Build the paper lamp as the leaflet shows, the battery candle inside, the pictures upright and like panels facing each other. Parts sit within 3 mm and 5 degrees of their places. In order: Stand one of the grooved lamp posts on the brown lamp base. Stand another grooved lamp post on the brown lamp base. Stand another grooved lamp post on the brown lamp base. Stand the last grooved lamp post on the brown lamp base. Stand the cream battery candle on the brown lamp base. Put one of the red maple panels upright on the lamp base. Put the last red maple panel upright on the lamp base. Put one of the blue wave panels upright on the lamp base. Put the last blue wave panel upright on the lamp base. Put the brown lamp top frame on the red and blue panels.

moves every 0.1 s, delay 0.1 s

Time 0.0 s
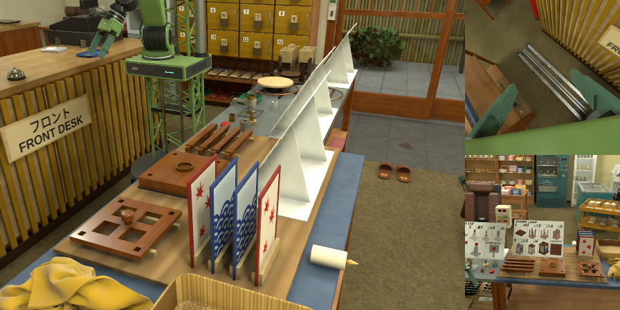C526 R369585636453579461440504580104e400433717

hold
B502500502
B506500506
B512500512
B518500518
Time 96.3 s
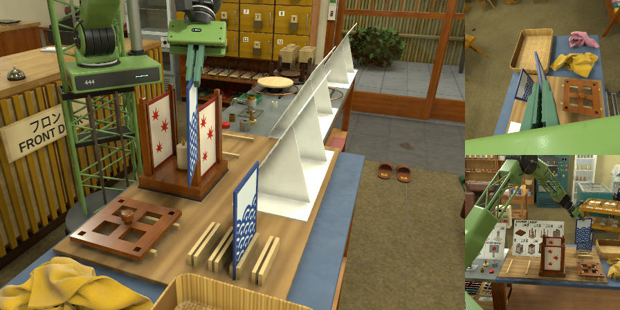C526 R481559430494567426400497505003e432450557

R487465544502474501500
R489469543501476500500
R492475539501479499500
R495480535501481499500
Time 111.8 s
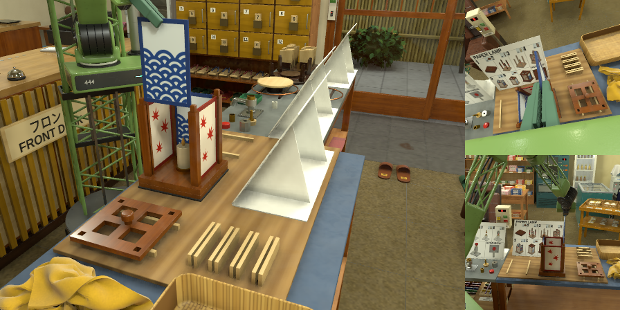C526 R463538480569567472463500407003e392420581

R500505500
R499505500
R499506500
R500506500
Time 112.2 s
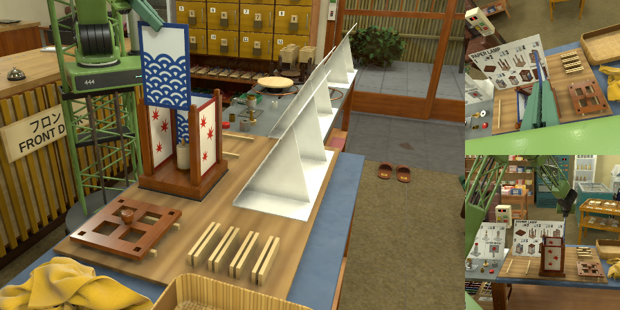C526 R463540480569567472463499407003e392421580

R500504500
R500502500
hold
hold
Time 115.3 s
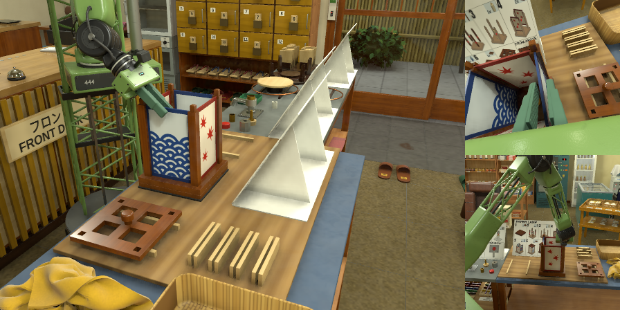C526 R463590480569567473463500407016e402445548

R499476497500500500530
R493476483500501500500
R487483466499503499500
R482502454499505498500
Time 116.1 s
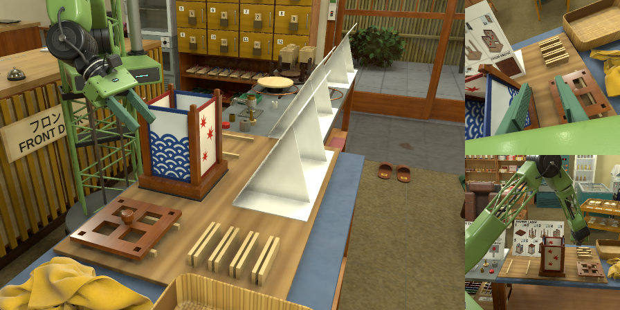C526 R452589453567564463452500412046e395450541

R483544457498510498500
R486547465498508498500
R489546473499506498500
R492540483499504499500
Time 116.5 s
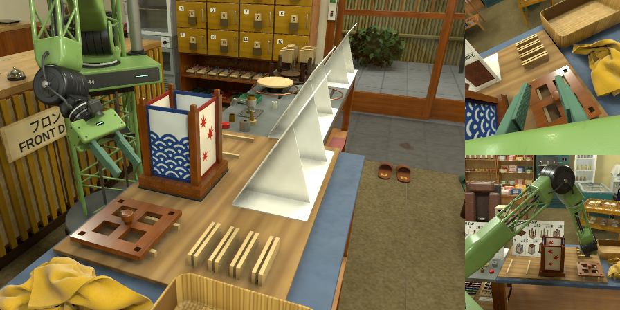C526 R445608436565561454442501419046e393468525

R497530493
R500518498
R500510500
R500503500
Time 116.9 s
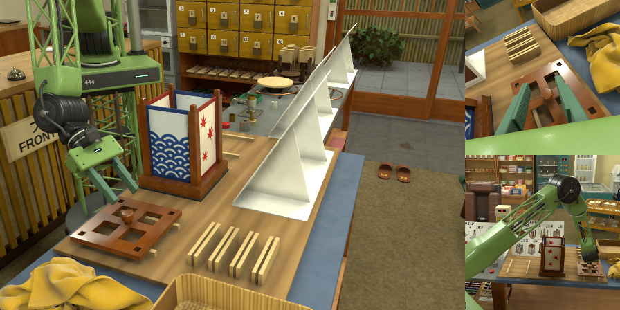C526 R444620433564560452440500420046e393479517

hold
hold
R500503500
R501506500
R502515499
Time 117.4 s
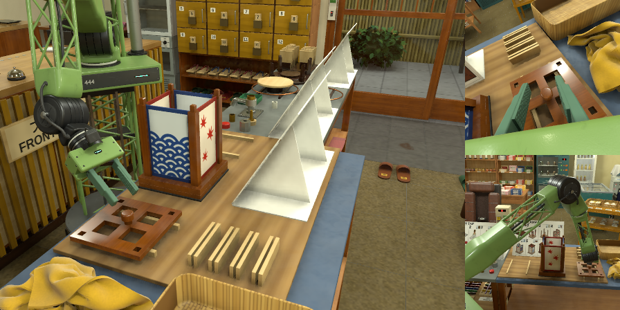C526 R444621433564560452440500420046e393480516

R503523498
R503527498
R503525498
R502517499
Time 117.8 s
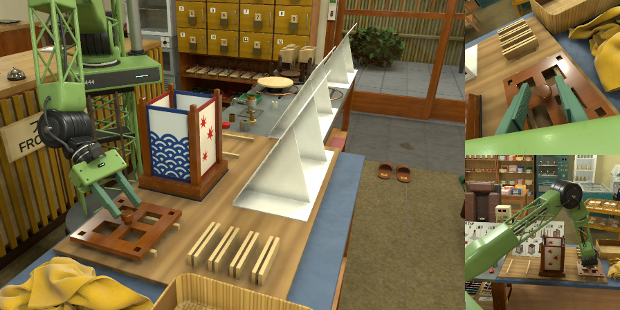C526 R445629432564560452440500420046e395487512

R501509499
hold
hold
R500501500500500500471
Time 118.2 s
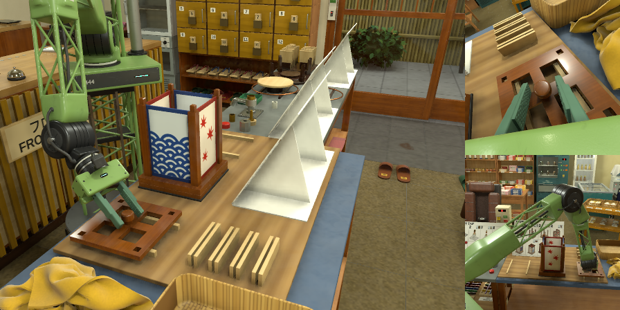C526 R446634432564560452440500420046e395491510

hold
hold
hold
hold
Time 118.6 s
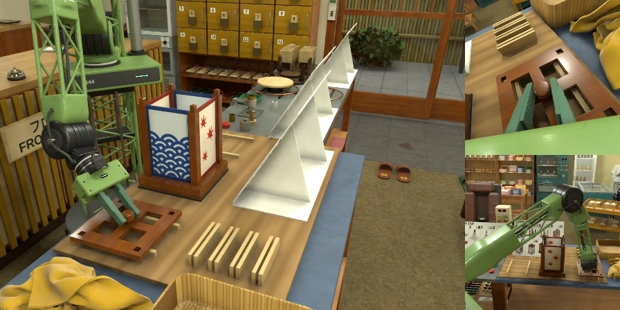C526 R446635432564560452440500420027e395491510

hold
hold
hold
R500497500
R500493500
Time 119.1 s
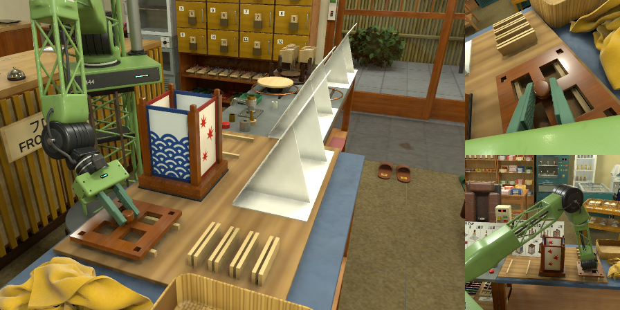C526 R446635432564560452440500420027e396492510

R500484501
R500474501
R501460505
R503450510
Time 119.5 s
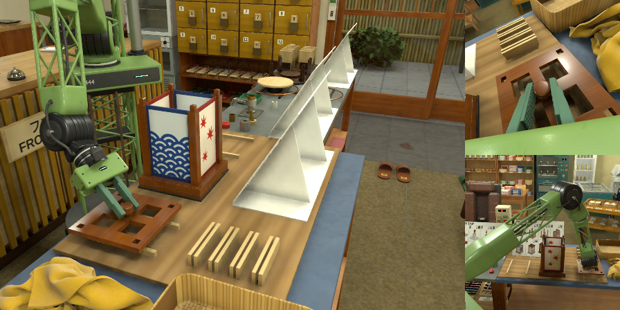C526 R446628432564560452440500420027e395486513

R506443514
R507442517
R508442520
R509442522
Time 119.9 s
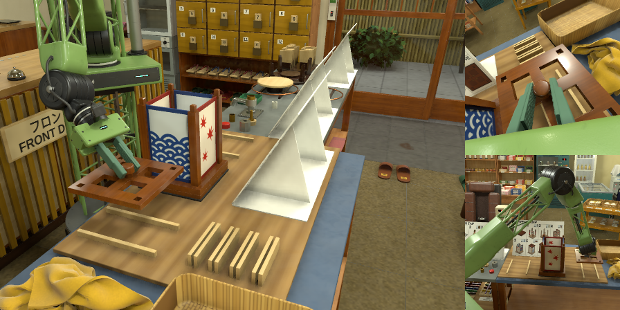C526 R448605438564560452440500420027e395467526

R510443524
R511445526
R512447529
R513449532
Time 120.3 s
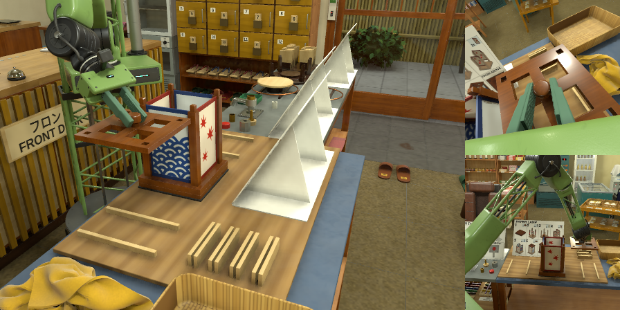C526 R452580448564560452440500420027e395447544

R514451536
R516456540
R519464545
R520475549
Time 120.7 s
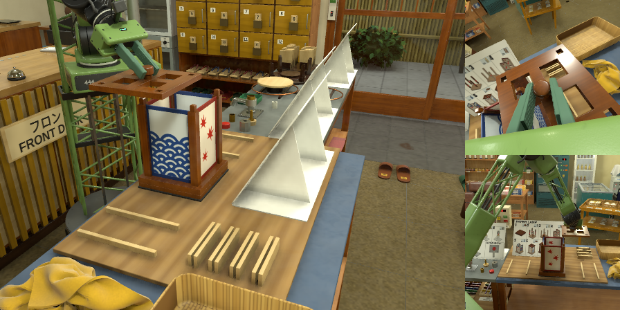C526 R458558464564560452440500420027e396431564

R520495552
R520515550
R517532539
R512541528
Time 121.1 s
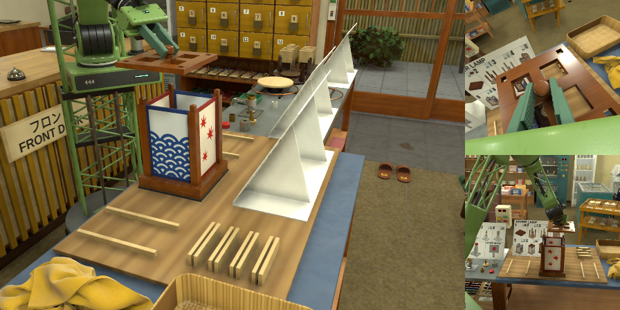C526 R467555486564560452440500420027e400423578

R506539516
R503530507
R500518503
R500510501
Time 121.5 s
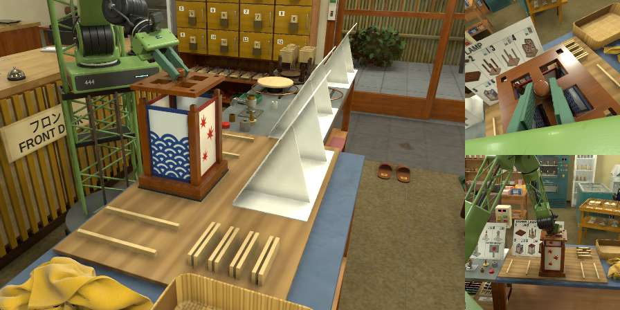C526 R471571494564560452440500420027e408429571

hold
hold
hold
hold
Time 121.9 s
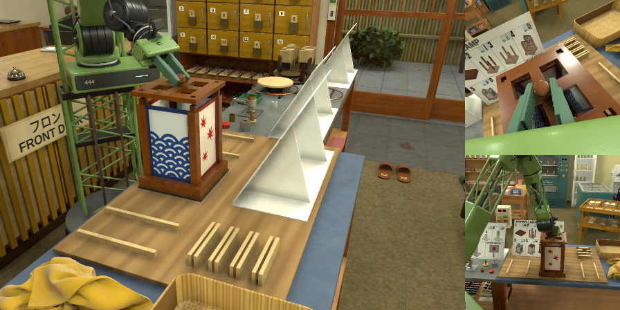C526 R471574495564560452440500420027e409431569

hold
R500501500
R501503499
R501505499
R500505500
R500505500
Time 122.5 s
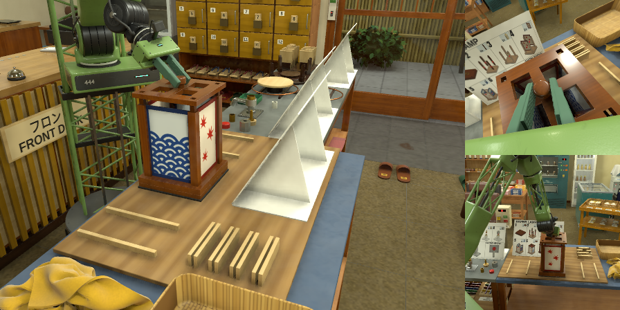C526 R471575494564560452440500420027e409432568

R500505500
R500505500
R500505500
R500505500
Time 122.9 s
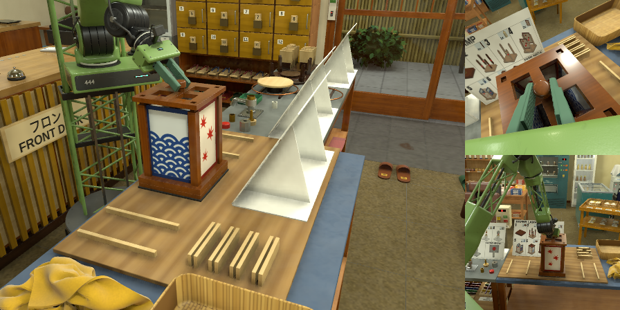C526 R471577494564560452440500420027e410433567

R500505500
R500504500500500500519
R500503500
hold
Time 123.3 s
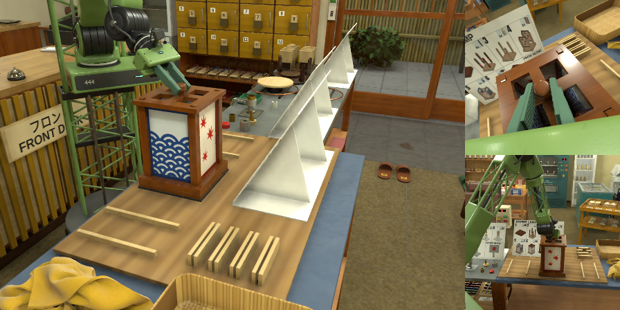C526 R471580494564560452440500420027e411435565

hold
hold
hold
hold
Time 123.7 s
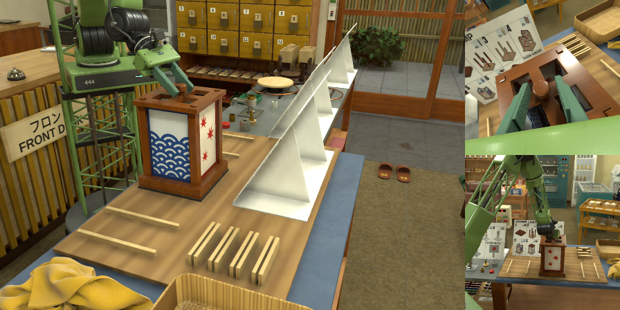C526 R471580494564560452440500420046e411435565

hold
R500498500
R500495500
R500487500
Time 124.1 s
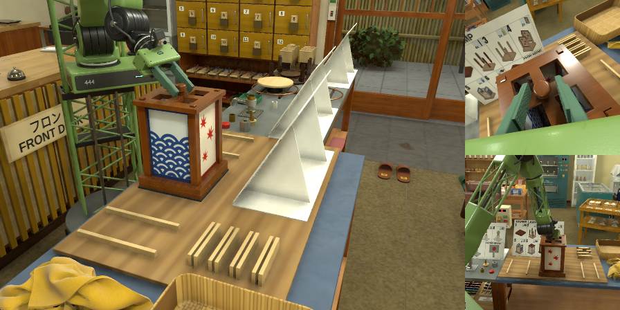C526 R471580494564560452440500420046e411435565

R499479501500500500524
R494469505
R488462508
R484459512
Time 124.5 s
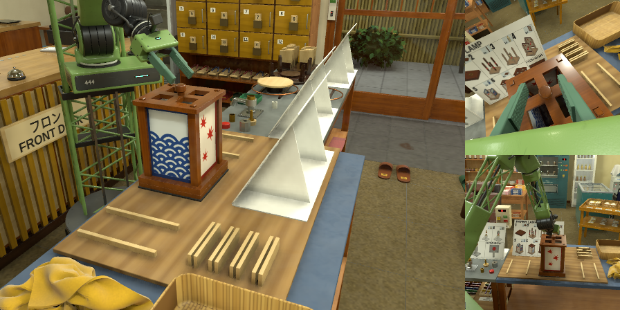C526 R469569496564560452440500420062e407429572

R483462513
R486470511
R489478508
R494488504
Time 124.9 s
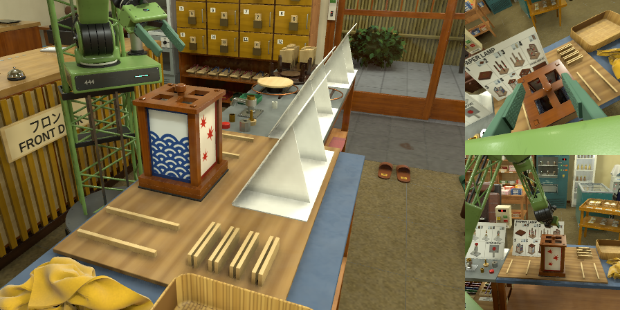C526 R463553501564560452440500420070e398418587

R497494502
hold
hold
hold
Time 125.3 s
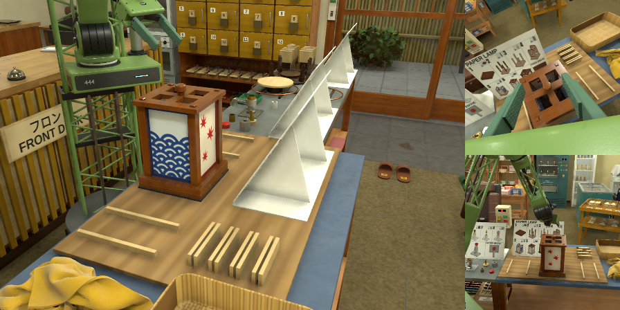C526 R461551501564560452440500420070e395416590

hold
hold
hold
hold
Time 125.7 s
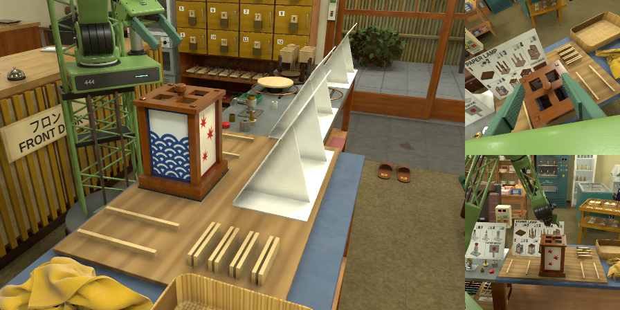C526 R461551501564560452440500420070e395416590

hold
hold
hold
hold
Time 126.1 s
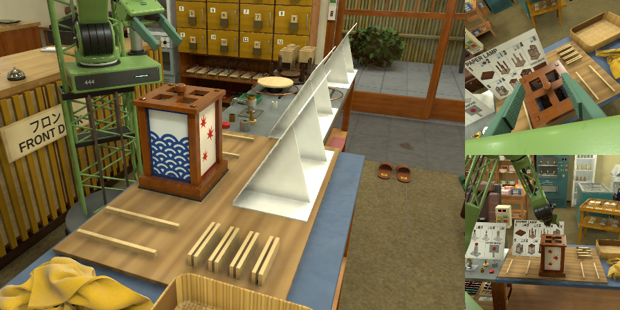C526 R461551501564560452440500420070e395416590

done
